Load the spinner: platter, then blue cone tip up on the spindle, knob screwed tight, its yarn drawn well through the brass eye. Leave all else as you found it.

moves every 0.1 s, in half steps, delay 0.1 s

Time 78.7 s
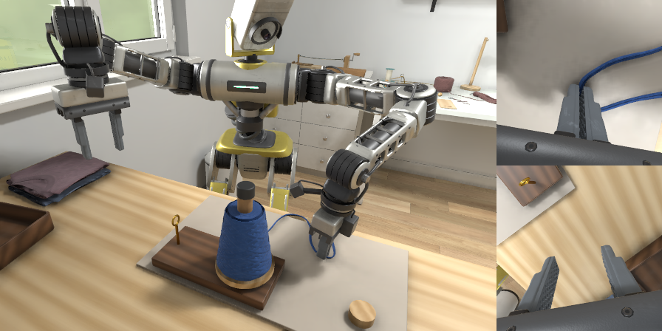C527 R434567383500600500428500430050e409531449 L544625377493600505561500579003e599553423

hold
hold
hold
hold
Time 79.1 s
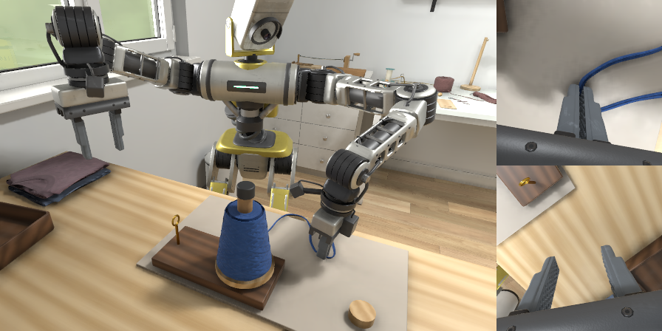C527 R434567383500600500428500430050e409531449 L544625377493600505561500579003e599553423

hold
hold
hold
L497496486500512500500
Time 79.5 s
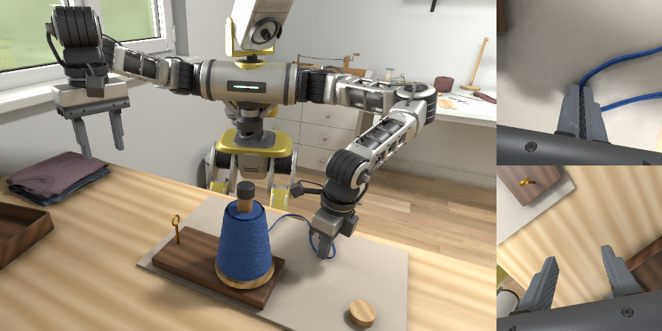C527 R434567383500600500428500430050e409531449 L544625377493600505561500579003e599553423

L494492470500526500500
L491492463500534500500
L491496463500536500500
L491498461500536500500
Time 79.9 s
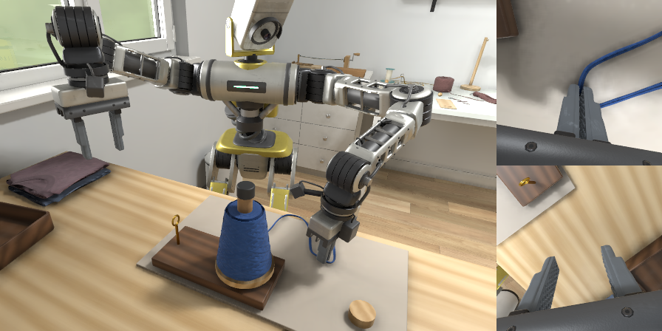C527 R434567383500600500428500430050e409531449 L543623372494600506573500568003e594554421

L491498461500536500500
L491500459500536500500
L491500459498536498500
L491500457498536498500
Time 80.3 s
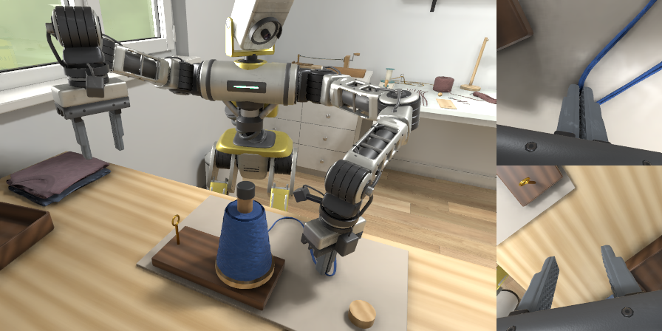C527 R434567383500600500428500430050e409531449 L541623364496600509588500547003e585556417

L491500457500536500500
L489502455500536500500
L489502455498536500500
L491504459498530500500
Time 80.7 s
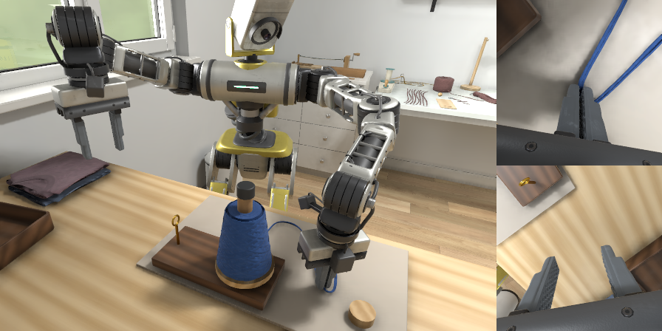C527 R434567383500600500428500430050e409531449 L539623354498600509598500522003e573558413

L493504464498524500500
L497502480
L499500492500504498500
hold
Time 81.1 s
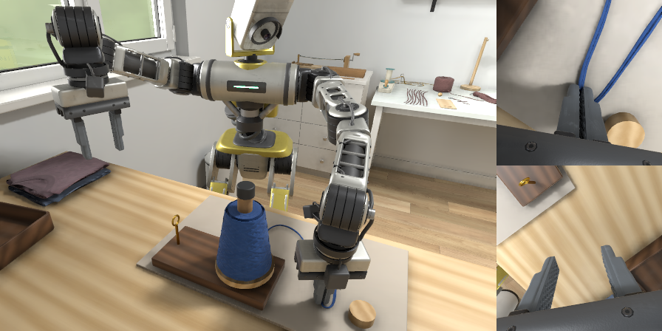C527 R434567383500600500428500430050e409531449 L537624348499600509600500504003e557562412

hold
hold
L502500500498500500515
L502496502498500500520
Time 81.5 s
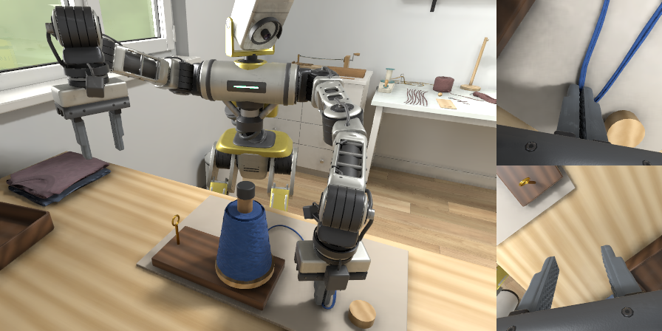C527 R434567383500600500428500430050e409531449 L537624347500600509600500504003e555562412

R502500500498498498500 L505478508
R502500498496496494497e494502502 L507458519500502502514e558464502
R504500498491492489500 L513452539
R506500498487490487500 L518456555502504500500
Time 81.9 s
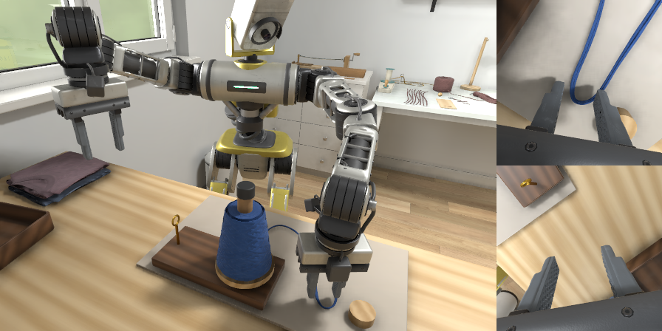C527 R434568383502600499429500429049e408531449 L538619349500600508600500503037e564558412

R510506497485488483493 L525458564502508500507
R514518497483486481500 L532460576500512500500
R518532497482484477490 L540466585500516500500e599468543
R526546496482482475500 L545476589502522500500
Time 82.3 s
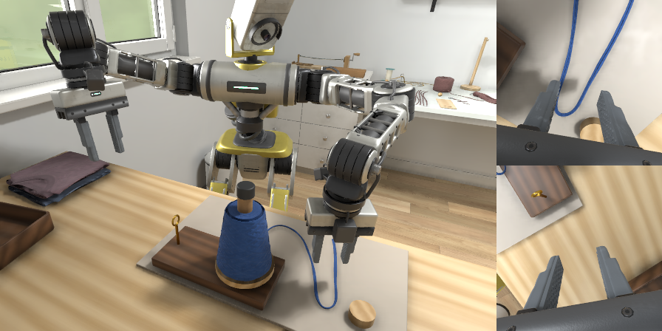C527 R437570382516598487437500422030e399536454 L545609365500600508600500496044e590548419

R528556494482482475495 L542492585502524500500
R529560492484484477500 L536508576502524500500
R528554494486488479500 L527514560502520500500
R524544496491490485500 L515518541502514500500
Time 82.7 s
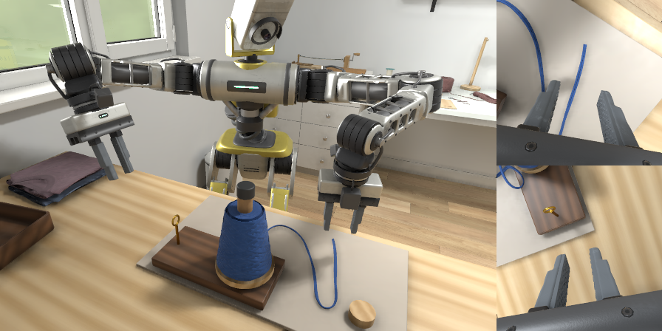C527 R442580381533592479446500416025e394544457 L552608380502600508598500482044e603547427

R516532497493492488500 L508516523502508500500
L503510510
R500504500
L500500500500500500500
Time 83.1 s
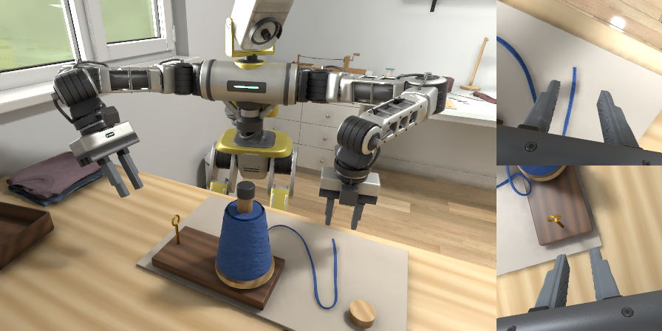C527 R446587381542588476451500413025e392550458 L554611386502600508597500475044e607549430

hold
L500506496500500500493
L495524486500496500500
L493540481500494500491
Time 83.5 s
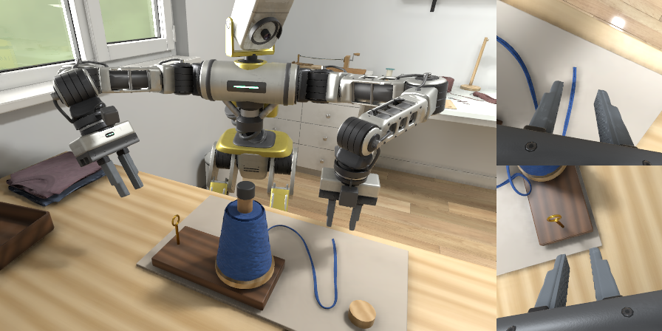C527 R446587381542588476451500413025e392550458 L554613385502600508597500476037e606550429

L492548477500492500500
L492546477500492500495
L493538481500494500500e483508487
L495526486498496500500
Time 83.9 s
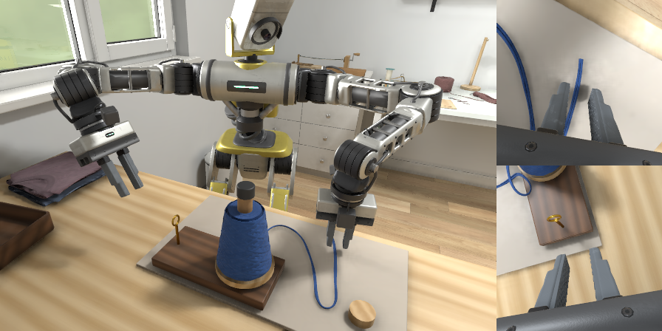C527 R446587381542588476451500413025e392550458 L552623381502600509598500481023e602553425

L497514492
L498506498500498500500
hold
L500500500
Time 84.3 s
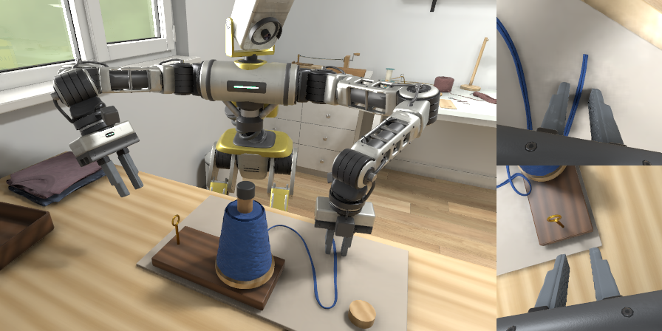C527 R446587381542588476451500413025e392550458 L552625380502600509598500482023e601554425

L500500500500500500477
hold
hold
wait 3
R502504502498502498500 L500482502500492500500
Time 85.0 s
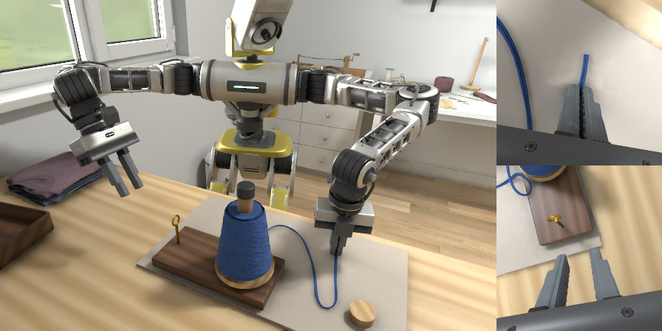C527 R446587381542588476451500413025e392550458 L552625380502600509598500482003e601554425

R504508504498502494500 L496462506500482500500
R504512506495502490500 L483446517500474502500
R504512506493502488500 L466442529502468500500
R505510508493502488500 L449442542502466500500
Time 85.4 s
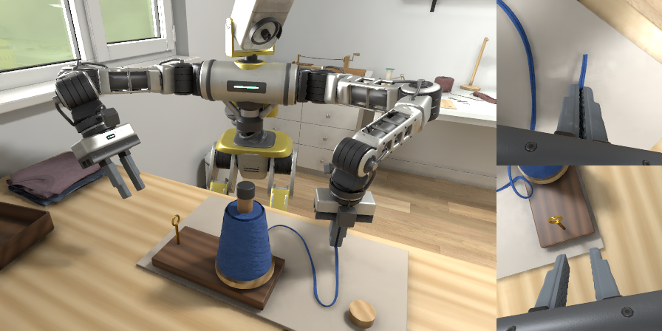C527 R446589381545585474450500413025e390552460 L550618381500600508600500494003e602551426

R503510508495502490500 L436446551502466500500
R501510508495502492500 L428454558502466500500e483470493
R499510508495502492500 L422462558502468500500e471470486
R501508508493502490500 L418466554502468502500e467474484
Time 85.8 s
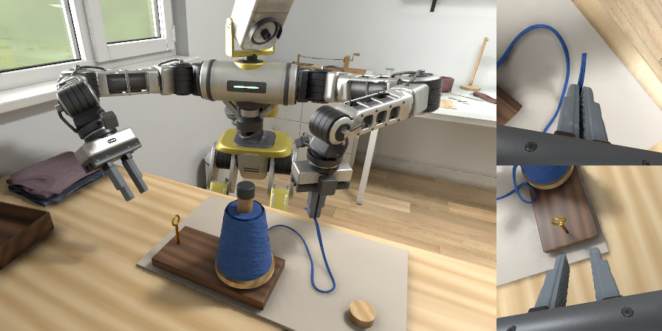C527 R447591383551581470449500414025e387555464 L538606392498600509598500519003e600546425

R500508506493502490500 L415468548500466502500e456476481
R502510506493502488500 L416470534500466500500e448478478
R504514506493502486500 L417472518502464502500e438478477
R508516505493502484500 L420478498502464502500
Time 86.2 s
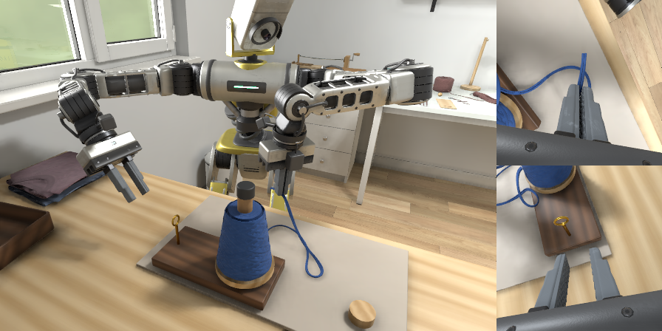C527 R447593385557574465447500415025e384558469 L518598402496600509589500545003e587539420

R510516505491504485500 L424482480500464502500
R512518503489504483500 L429486459500464502500
R514518501487504483500 L433492441500464502500
R516520501487504481500 L436496427500464502500
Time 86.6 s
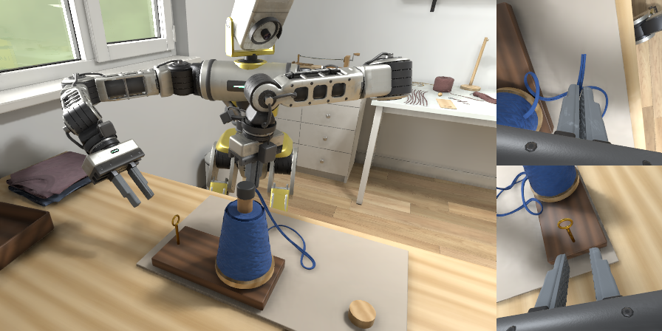C527 R449597386563566459445500416025e382562473 L503595398493599508576500565003e576537416

R518520501486504479500 L440500418500464502500
R520520499484504477500 L438506416500466500500e405510493
R520518499482504475500 L434512421498468500500
R516512497482504475500 L439518440498474500500
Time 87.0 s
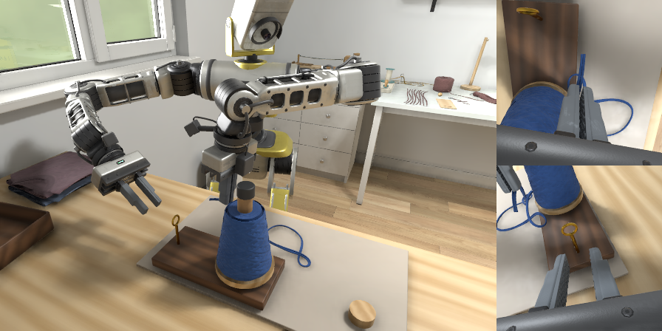C527 R454601385572548450443500418025e381570478 L488595380490599507554499584003e552540414

R514508495484504477500 L451522464498480502500
R510504495489504483500 L467520482
R506502496491504489500 L479516494498496500500
L490510499
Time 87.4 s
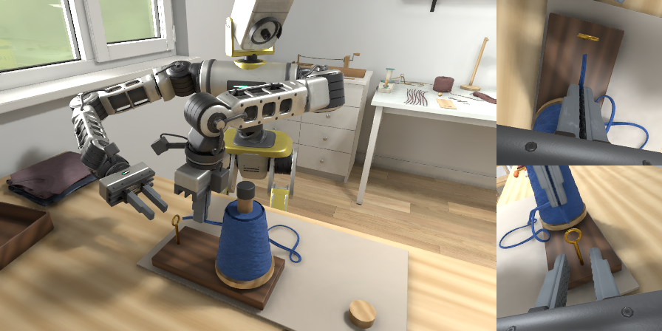C527 R456603384576532443440500420025e382578480 L478599373489599505543500590003e541545415

hold
hold
hold
hold
hold
L500500500
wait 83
R504500500500500498500 L496508504505500510500
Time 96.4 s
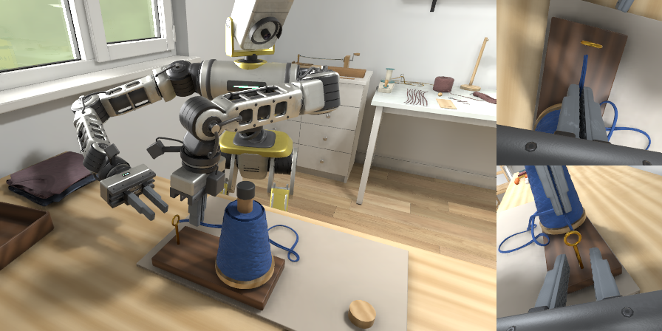C527 R457603384576530442440500420025e382578480 L478600373489599505543500590003e540545415

R506500498 L493514509509500517500
R510502493 L489516509509500517500
R510502493500498500497 L485512511507500514500
R512504493 L479508512505500510500
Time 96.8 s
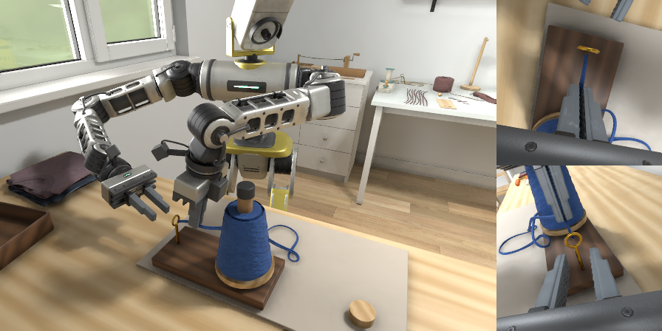C527 R458603384576529442440500420025e383579479 L476602374480597510543500590003e544548414

R513504491500500500500 L477508512
R515504491 L475508510
R513502491 L475506510
R511502491 L481504507
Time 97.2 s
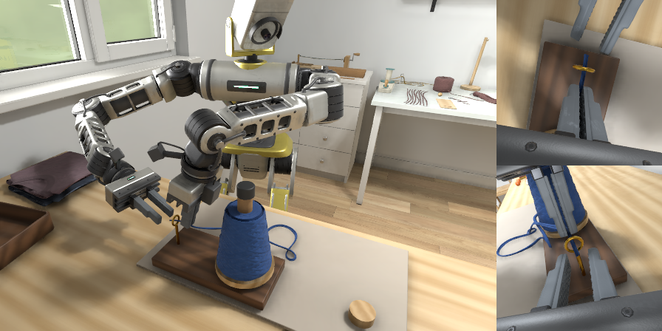C527 R461604382577529443440501420022e384580477 L471604377476596512543500590003e542550414

R512502493 L486502505
R508502495 L494502502
hold
hold
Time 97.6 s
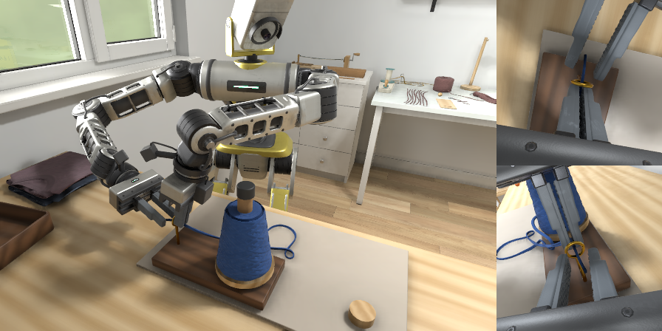C527 R463604380577529443440500420022e385580474 L468605378476596512543500590003e540550415

R500500500500500500478
hold
hold
hold
